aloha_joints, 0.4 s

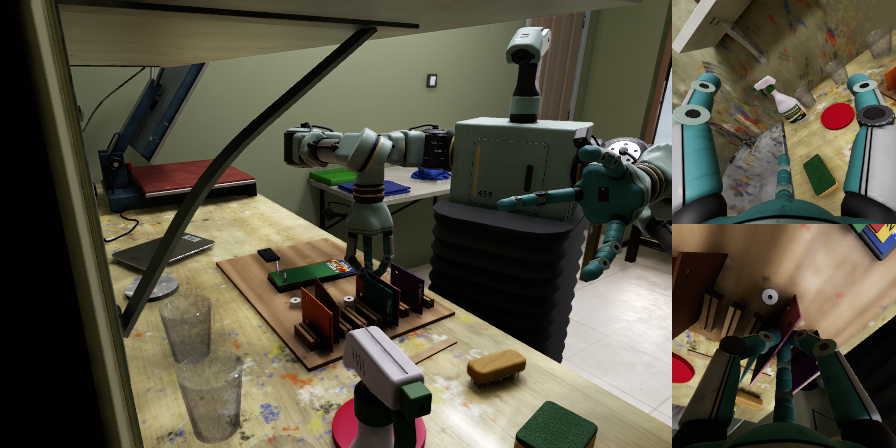R joints 95 35 -87 109 -121 111 58, 468 -133 79, 2 5 -100, -94 34 0, 3, tips 0 -12 147, 6 4 147, -7 4 147. L joints 44 39 -11 139 66 -89 137, 541 199 287, 91 -40 -8, -41 -90 -16, 142, tips 0 82 147, 71 -41 147, -71 -41 147. Torso joints 352. Base. Camera 1116 298 445, -74 -59 -32, -62 78 -1
[0.770, 0.682, -0.192, 2.424, 1.153, -1.551, 2.389, 1.00, 0.000, 0.082, 0.147, 0.071, -0.041, 0.147, -0.071, -0.041, 0.147, 1.651, 0.616, -1.515, 1.906, -2.116, 1.942, 1.007, 0.02, 0.000, -0.012, 0.147, 0.006, 0.004, 0.147, -0.007, 0.004, 0.147, 0.352, 0.000, 0.000, 0.000]

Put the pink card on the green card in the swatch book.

[0.770, 0.682, -0.192, 2.425, 1.153, -1.551, 2.389, 1.00, 0.000, 0.082, 0.147, 0.071, -0.041, 0.147, -0.071, -0.041, 0.147, 1.666, 0.616, -1.511, 1.902, -2.107, 1.953, 0.999, 0.00, 0.000, 0.003, 0.140, -0.009, -0.005, 0.135, 0.009, -0.005, 0.135, 0.352, 0.000, 0.000, 0.000]
